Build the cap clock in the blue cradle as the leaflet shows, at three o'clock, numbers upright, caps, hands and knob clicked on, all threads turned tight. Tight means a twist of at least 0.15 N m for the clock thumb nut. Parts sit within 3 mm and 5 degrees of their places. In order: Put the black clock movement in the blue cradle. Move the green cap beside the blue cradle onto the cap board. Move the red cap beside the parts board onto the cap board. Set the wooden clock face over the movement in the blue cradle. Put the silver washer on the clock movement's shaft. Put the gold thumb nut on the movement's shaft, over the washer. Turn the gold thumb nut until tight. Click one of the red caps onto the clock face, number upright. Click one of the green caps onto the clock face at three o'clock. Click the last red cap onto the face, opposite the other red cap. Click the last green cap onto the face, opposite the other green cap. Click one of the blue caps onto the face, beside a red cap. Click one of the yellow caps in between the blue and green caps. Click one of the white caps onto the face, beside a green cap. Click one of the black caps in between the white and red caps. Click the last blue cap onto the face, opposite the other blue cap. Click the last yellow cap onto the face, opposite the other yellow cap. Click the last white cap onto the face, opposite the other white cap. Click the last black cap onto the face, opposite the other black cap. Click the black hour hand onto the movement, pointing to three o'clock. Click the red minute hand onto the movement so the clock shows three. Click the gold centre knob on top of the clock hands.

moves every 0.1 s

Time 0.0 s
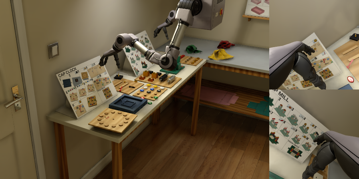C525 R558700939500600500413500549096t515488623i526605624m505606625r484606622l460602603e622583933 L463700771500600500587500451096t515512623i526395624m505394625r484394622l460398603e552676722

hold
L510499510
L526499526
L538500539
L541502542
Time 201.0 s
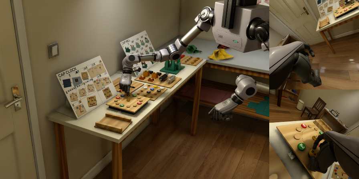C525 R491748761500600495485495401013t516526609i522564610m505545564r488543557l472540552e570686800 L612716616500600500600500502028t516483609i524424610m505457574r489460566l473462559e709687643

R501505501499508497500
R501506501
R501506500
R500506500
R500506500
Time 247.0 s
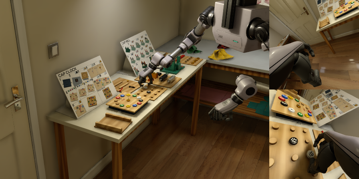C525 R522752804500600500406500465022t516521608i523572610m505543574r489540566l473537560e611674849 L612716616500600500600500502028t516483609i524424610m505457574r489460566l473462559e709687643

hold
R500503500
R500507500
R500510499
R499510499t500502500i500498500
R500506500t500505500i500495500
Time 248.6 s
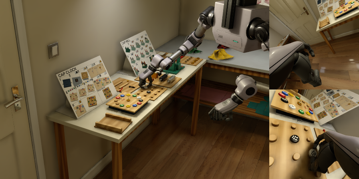C525 R521756804500600500406500465013t515525608i522564609m505544571r489540563l473537557e613678846 L612716616500600500600500502028t516483609i524424610m505457574r489460565l473462559e709687643

Rt501505498i500494498m500500497l500501498
Rt501506498m500500497r500501498
Rt500507498i499493497m500500497r500501498l500501498
hold
Rt500508497i499491496m500501497r500501497l500501498
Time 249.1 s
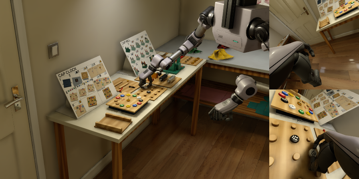C525 R521756804500600500406500465013t515526608i522564610m505544567r488542560l473539554e613678846 L612716616500600500600500502028t516483609i524424610m505457574r489460565l473462559e709687643

R500500501
R499497500
R497484496500501500500t502509497m500500498r500501498l500501498
R493472489500502500500
R484469476500503500500
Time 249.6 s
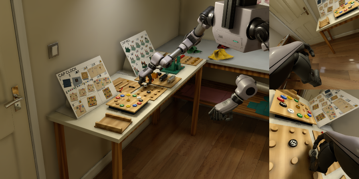C525 R520750802500600500406500466013t515526609i522563610m505544563r488543556l472540551e610675849 L612716616500600500600500502028t516483609i524424610m505457574r489460565l473462559e709687643

R475473462500505500500
R470480453500506500500
R469486452500506500500
R468490451500507500500
R468493451501507500500
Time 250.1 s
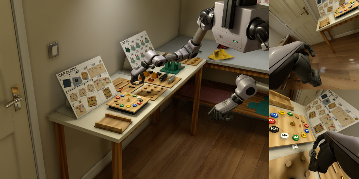C525 R505740779500600500403500477013t515526609i522563610m505544563r488543556l472540551e602694822 L612716616500600500600500502028t516483609i524424610m505457574r489460565l473462559e709687643

R468496450501507500500
R468498451500506500500
R467500450500506501500
R467502450501507501500
R468505450501507500500
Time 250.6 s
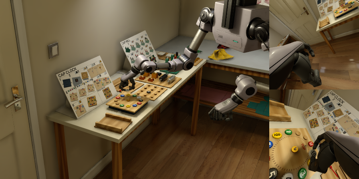C525 R488739753501600500401501489013t515526609i522563610m505544563r488543556l472540551e588699783 L612716616500600499600500502028t516483609i524424610m505457574r489460565l473462559e709687644

R468509452500507501500
R470517455500507501500
R475523461500506501500
R485519477
R495511493
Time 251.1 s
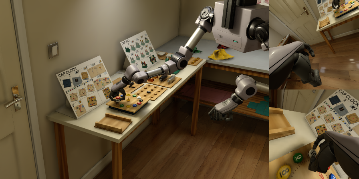C525 R475746731501600500400501498013t515526609i522563610m505544563r488543556l472540551e574687760 L611716616500600499600500502028t516483609i524424610m505457574r489460565l473462559e709687643

R500507502
hold
hold
hold
hold
hold
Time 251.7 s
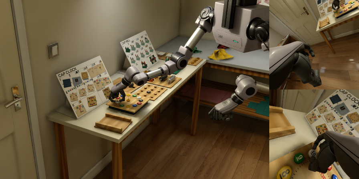C525 R474748731500600500400500499013t515526609i522563610m505544563r488543556l472540551e574687760 L612716616500600500600500502028t516483609i524424610m505457574r489460565l473462559e709687643

R500501500499497500500
R500502499497492499500
R500503499497491499500
R500505499
R500506499499498500500
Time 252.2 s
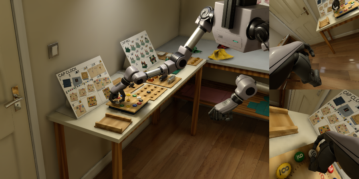C525 R474749731501600497401501489013t515526609i522563610m505544563r488543556l472540551e574688761 L611716616500600500600500502028t516483609i524424610m505457574r489460565l473462559e709687643

R500506500
R500506501
R501508501
R501509501
R501499500
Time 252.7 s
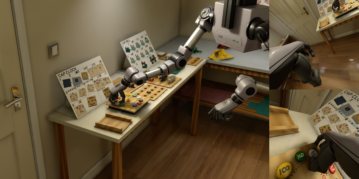C525 R474751731501600496401500488013t515525608i522563609m505544563r488543556l472540551e573687761 L612716616500600500600500501028t516483609i524424610m505457574r489460565l473462559e709687643

R501499500
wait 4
Rt501505499i500495498
Rt500501500i500499500
Rt500499500i500501500
hold
Rt500498500i500502500
Rt500497500i500505500m500499503r500499503l500499502
Rt500495500i501507500m500500506r500498506l500499504
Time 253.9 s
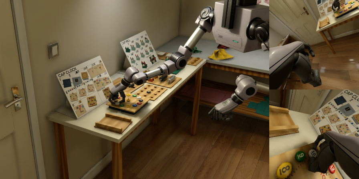C525 R474750731501600496401501488016t515524609i523565610m505544563r488543557l472540551e573688762 L612716616500600500600500502028t516483609i524424610m505457574r489460566l473462559e709687643

Rt500497500m500500506r500497507l500499504
Rt500499500m500500506r500498506l500499505
Rt500501500m500500505r500499504l500499504
Rm500500504l500499503
Rl500499502
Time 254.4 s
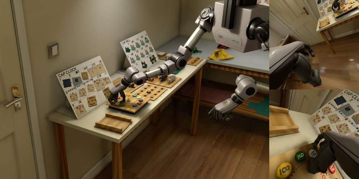C525 R474750731501600496401501488021t515521609i523571610m505544573r489540565l473538558e573688762 L612716616500600500600500502028t516483609i524424610m505457574r489460566l473462559e709687643

Rr500500501
Rm500500501
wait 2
R503494503
R508482509501500500500
R517476519
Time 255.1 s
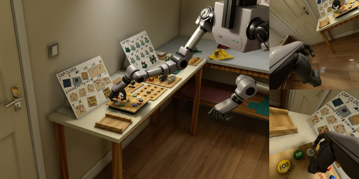C525 R475747732501600497401500488021t515522609i523571610m505544574r489540566l473538559e576690763 L612716616500600500600500501028t516483609i524424610m505457574r489460565l473462559e709687643

R529479530
R538487539t500499500i500501500
R541492542501501499500
R541496542
R541499543501501500500t500499500
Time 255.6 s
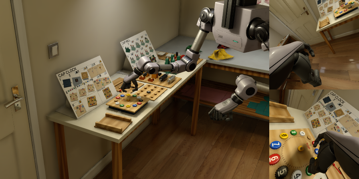C525 R496740754500600498401500490022t515521609i523572610m505544574r489540566l473538559e594701784 L611716616500600500600500501028t516483609i524424610m505457574r489460565l473462559e709687643

R542501544
R542503544
R541506542501500499500
R542510543
R539515540501500500500
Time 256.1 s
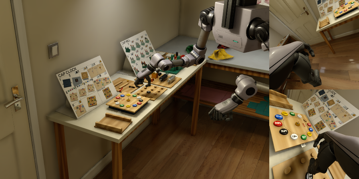C525 R518743777500600500401500490023t515520609i523572610m505544574r489540566l473538559e613700815 L612716616500600500600500501028t516483609i524424610m505457574r489460565l473462559e709687643

R534524536
R526526526
R514519513
R503509503
hold
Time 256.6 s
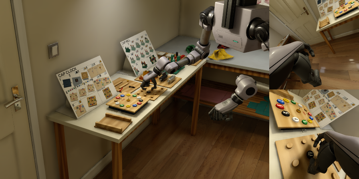C525 R527752786500600500401500490023t515520609i523572610m505544574r489540566l473538559e623694827 L612716616500600500600500502028t516483609i524424610m505457574r489460566l473462559e709687643

hold
hold
R500504500500505500500
R500508500500509500500
R501510500500507500500
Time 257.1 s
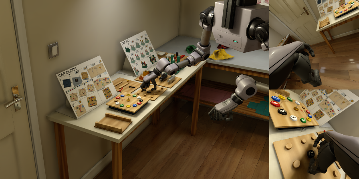C525 R527754786500600500400500498023t515520609i523572610m505544574r489540566l473538559e624696824 L612716616500600500600500502028t516483609i524424610m505457574r489460566l473462559e709687643

R500509500
R500506500
hold
hold
Rt500502500i500498500
Rt500506500i499495500
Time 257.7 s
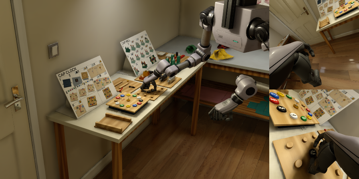C525 R527756786500600500400500499022t515520609i523572610m505544574r489540566l473538559e625697822 L612716616500600500600500502028t516483609i524424610m505457574r489460565l473462559e709687643

Ri499495500
Ri499495500
Ri499495500
Ri499495500
Rt500499500i500499500
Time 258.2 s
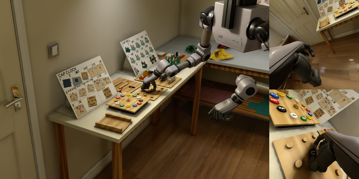C525 R527756786500600500400500499013t515526609i522565610m505544574r489540566l473538559e625697822 L612716616500600500600500502028t516483609i524424610m505457574r489460565l473462559e709687643

Rt501500499i500497498m500500499r500500499
Rt501503498m500500497r500500498l500500498
Rt501504498i500495498r500500497
Rt500505499m500500497r500500497l500500497
Ri500494498m500500497r500500497
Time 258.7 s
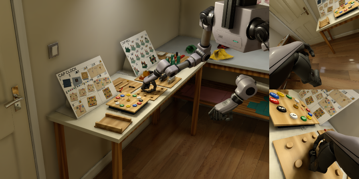C525 R527756786500600500400500499013t516526608i522563610m505544571r489540563l473538557e625697822 L612716616500600500600500502028t516483609i524424610m505457574r489460565l473462559e709687643

Rt500506499m500500497r500500497l500500498
Rt500507497i499493497m500500497l500500498
Rt500508497i499492497m500500497r500501498l500500498
hold
Rt501509497i499490496m500500497r500501498l500501498
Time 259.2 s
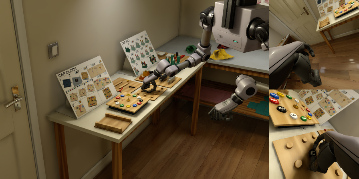C525 R527756786500600500400500499013t515526608i522563610m505544566r488541560l473538554e625697822 L612716616500600500600500502028t516483609i524424610m505457574r489460565l473462559e709687643

R500500500
R499497500m500501497r500501498l500501498
R495487497500499500500
R489476492500497500500
R476474482500493500500r500501498l500501499
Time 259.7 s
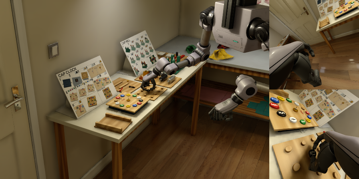C525 R526752785500600500400500498013t515526609i522563610m505545563r488542557l473539552e622696823 L612716616500600500600500502028t516483609i524424610m505457574r489460565l473462559e709687643

R465479472500490500500
R458485466500488500500
R458490466500487499500
R457493466500486500500
R457495466500487500500
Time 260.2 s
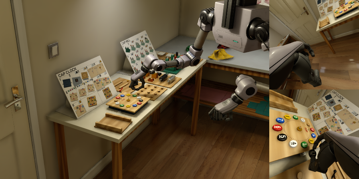C525 R504743768500600500403500475013t515526609i522563610m505545563r488543555l472540551e602700806 L612716616500600500600500502028t516483609i524424610m505457574r489460565l473462559e709687643

R458497466500487500500
R457499466500487501500
R457501466500487501500
R458503466500488500500
R459508468500488500500
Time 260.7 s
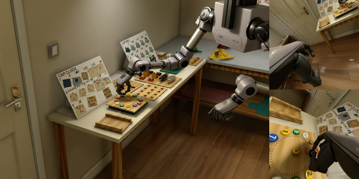C525 R481743749501600500412501452013t515526609i522563610m505545563r488543555l472540551e579695784 L612716616500600500600500502028t516483609i524424610m505457574r489460565l473462559e709687643

R462512471500489501500
R477511482500493501500
R493508494
R501506501
hold
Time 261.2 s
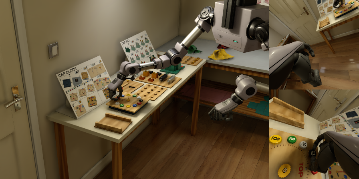C525 R471748741501600501418501443013t515526609i522563610m505545563r488543555l472540551e567686773 L612716616500600500600500502028t516483609i524424610m505457574r489460565l473462559e709687643

hold
hold
hold
hold
R500501500499500501500
R500502500499501502500
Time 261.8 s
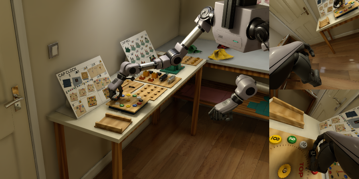C525 R471748741500600500418500443013t515526609i522563610m505545563r488543555l472540551e568686774 L612716616500600500600500502028t516483609i524424610m505457574r489460565l473462559e709687643

R500503500499501501500
R500504499499501501500
R499505500
R500507500500500500500
R500506500
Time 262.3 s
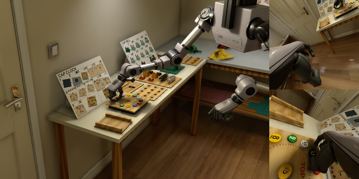C525 R471750741498600499417498444013t515526609i522563610m505545563r488543555l472540551e568686773 L612716616500600500600500502028t516483609i524424610m505457574r489460565l473462559e709687643

R501507500
R502509500
R500500500500500500500
hold
R500500500
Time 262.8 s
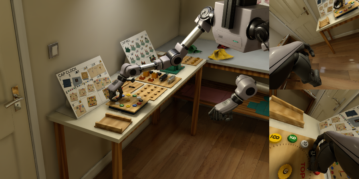C525 R471750741498600499417498444013t515526609i522563610m505545563r488543555l472540551e568686773 L612716616500600500600500502028t516483609i524424610m505457574r489460565l473462559e709687643

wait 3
Rt501508497i499492496l500501500
R501500500t501503499i500496498
Rt500499500i500501500l500499500
Rl500499500
Rt500498500i500501500
Ri500502500
Rt500497500i500503500
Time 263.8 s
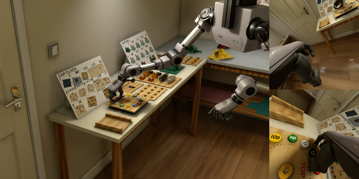C525 R471750741498600499417498444015t515524609i522564610m505545563r488543555l472539551e568686774 L612716616500600500600500502028t516483609i524424610m505457574r489460565l473462559e709687643

Rt500494500i501507500m500499502r500499502l500500502
Rt500496500m500499506r500499505l500499504
Rt500499500i500504499r500499505l501498505
Rt500502500m500500506r500499505l500499505
Rm500500506r500499505l500499504
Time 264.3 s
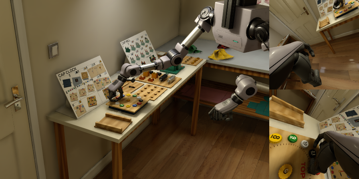C525 R471750741498600499417498444022t515520609i523571610m505544569r488541561l473538556e568686774 L612716616500600500600500502028t516483609i524424610m505457574r489460566l473462559e709687643

Rr500499505l500500503
hold
hold
hold
R500500501i500499500
R503492509500499500500t501501500
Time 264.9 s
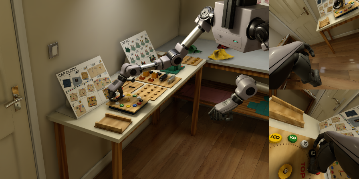C525 R471750741498600499417498444021t515521609i523571609m505544574r489540566l473538559e568686774 L612716616500600500600500502028t516483609i524424610m505457574r489460565l473462559e709687643

R506482521500497499500t501504499i500496499m500500499r500500499l500500499
R512482538500494499500t500502500i500498500m500500501r500499500l500500501
R516489551500492500500t500504500i500495500
R520495559500490500500r500500501l500500501
R520498561500490499500t500503500i500495500
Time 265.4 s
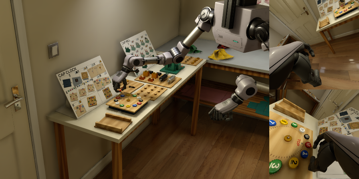C525 R479743764498600499425498434013t516526609i523565609m505544575r489540566l473538560e574690796 L612716616500600500600500501028t516483609i524424610m505457574r489460565l473462559e709687643

R519500561500490499500t500502500i500496500
R519502561500490499500t500502500
R519505560500490499500t500503500
R519507559500490499500t500501500
R518514557500491499500t500501499i500497499m500500499r500500499l500500499
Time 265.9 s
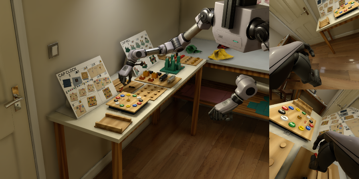C525 R488746796499600500438500421009t516529609i522562609m505544575r489540566l473538560e580681827 L612716616500600500600500501028t516483609i524424610m505457574r489460566l473462559e710687643

R517521552500492499500t500499500i500500501r500500499
R512520535500495499500t500501500i500500501r500499500
R504511513t500502500i500502500r500500501
R500505501i500501500m500500501
hold
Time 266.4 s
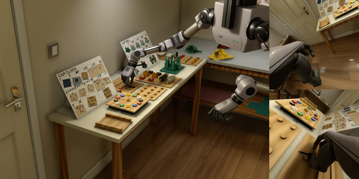C525 R492753807500600500443500418007t516531608i522562610m505544574r489540567l473538559e580677832 L612716616500600500600500502028t516483609i524424610m505457574r489460565l473462559e709687643

hold
hold
R499505500
R499509500
R500511499
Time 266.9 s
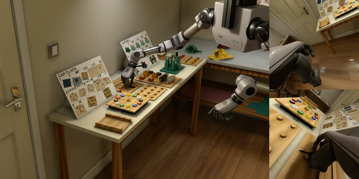C525 R492755808500600500443500418007t516531608i522562610m505544575r489540567l473538559e579678831 L612716616500600500600500502028t516483609i524424610m505457574r489460565l473462559e709687643

R501510499
R500506500
R500502500
hold
Rt500501500i500498500
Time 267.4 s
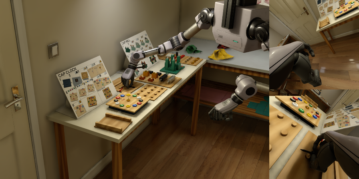C525 R492757807500600500443500418007t516531608i522562610m505544575r489540567l473538559e579679829 L612716616500600500600500502028t516483609i524424610m505457574r489460565l473462559e709687643

Rt500504500i500495500
Ri500495500
Rt500504500i500495500
Rt500503500i500495500
Rt500503500i500495500
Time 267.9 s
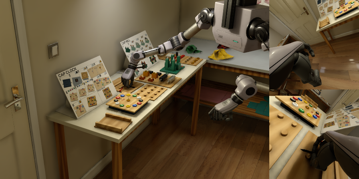C525 R492757807500600500443500418000t516536608i522555610m505544575r489540567l473538559e579679829 L612716616500600500600500502028t516483609i524424610m505457574r489460565l473462559e709687643

Rt500503500i500495499
Rt500500499i500499499r500500499
Rt501502498i500497497m500500498r500500498l500500499
Rt501505497i500495496m500500497r500500497l500500497
Rt501506497m500500497r500500497
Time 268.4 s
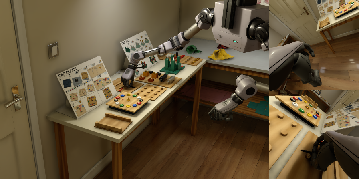C525 R492757807500600500443500418000t516536608i521553609m505544573r489540565l473538558e579679829 L612716616500600500600500502028t516483609i524424610m505457574r489460565l473462559e709687643

Rt501506497i500494497m500500497r500500497
Rm500500497r500500497l500500498
Rm500500497r500500497l500500498
Rm500500497r500500497l500500498
Rm500500497r500501497l500501498
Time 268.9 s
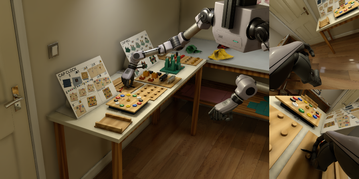C525 R492757807500600500443500418000t516536608i521552609m505544568r489540560l473538554e579679829 L612716616500600500600500502028t516483609i524424610m505457574r489460565l473462559e709687643

hold
Rm500500497r500501498l500501498
R500499500
R499497498
R497496496m500501498r500501499l500501499
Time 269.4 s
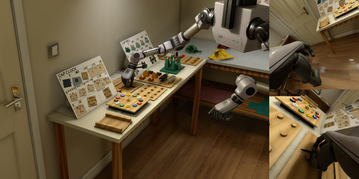C525 R492757807500600500443500418000t516536608i521552609m505544564r488541557l473539552e579679829 L612716616500600500600500502028t516483609i524424610m505457574r489460565l473462559e709687643

R494497491
R491498486
R491500485
R492502488
R495503492
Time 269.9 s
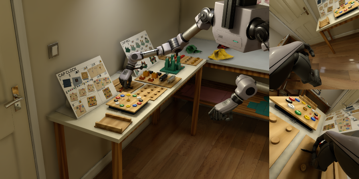C525 R488757801500600500443500418000t516536608i521552609m505545563r488542556l472540551e576681823 L612716616500600500600500502028t516483609i524424610m505457574r489460566l473462559e709687643

R498503496
R500503499
hold
hold
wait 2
R500501500500500501500t501505498i500496498
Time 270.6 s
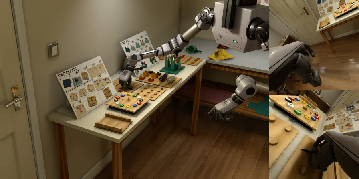C525 R488757800500600500443500418000t516536608i521552609m505545563r488542556l472540551e575681821 L612716616500600500600500502028t516483609i524424610m505457574r489460566l473462559e709687643

Rt500502499i500499499
Rt500499500i500501500
hold
Rt500498500i500501500
Ri500501500
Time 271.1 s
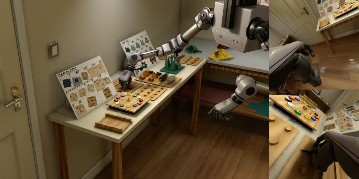C525 R488758800500600500443500418000t515535608i521554609m505545563r488542556l472540551e575682821 L612716616500600500600500502028t516483609i524424610m505457574r489460566l473462559e709687643

Rt500497500i500503500
Rt500494500i501509500m500499503r500499503l500499502
Rt500492500i501510500m500500506r500499505l500499504
Rt500495500m500500506r500498506l501498505
Rt500498501m500500506r500499505l500499505
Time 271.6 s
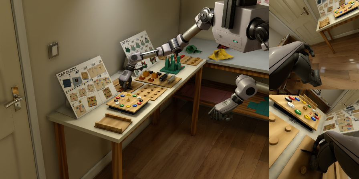C525 R488758800500600500443500418012t515527608i522564609m505545568r489541561l473538555e575682821 L612716616500600500600500502028t516483609i524424610m505457574r489460566l473462559e709687643

Rm500499505r500499504l500499504
Rm500499504r500500503l500500503
Rr500500502
Rm500500501
Rm500500501
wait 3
R500498501
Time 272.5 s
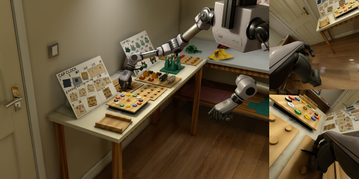C525 R488758800500600500443500418012t515527609i523565609m505543574r489540566l473538559e575682821 L612716616500600500600500502028t516483609i524424610m505457574r489460565l473462559e709687643

R501496502
R502496505
R502497506
R502497505
R501497505
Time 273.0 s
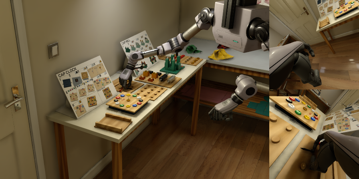C525 R488756802499600500443500418012t515527609i523565609m505543574r489540566l473538559e576681824 L612716616500600500600500502028t516483609i524424610m505457574r489460566l473462559e709687643

R502498505
R502498505500502500500
R501498503500514500500
R500498501499527501500
R501498499498534502500
